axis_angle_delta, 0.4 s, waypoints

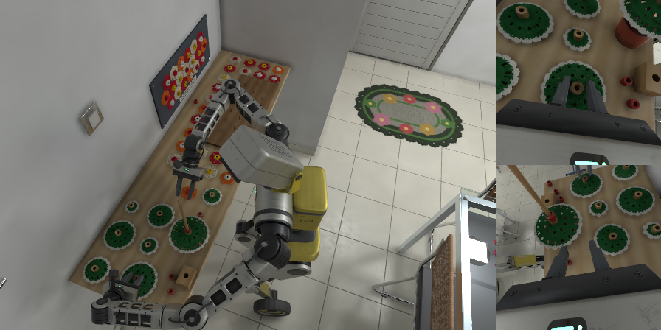R 393 -45 148, 16 69 -71, 97 -22 0, 40. L 529 262 46, -12 -70 -71, -98 18 0, 31. Base. Camera 127 577 1288, 2 -57 -82, -100 -7 3

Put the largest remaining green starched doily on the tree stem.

right position: 11.5 5.7 -3.2; rotation: 0.00 -0.03 -1.00 12.4
left position: 0.0 0.0 -0.6; rotation: 0.65 0.21 0.73 0.1; gripper: 2.5
base: 0.0 0.0 0.0
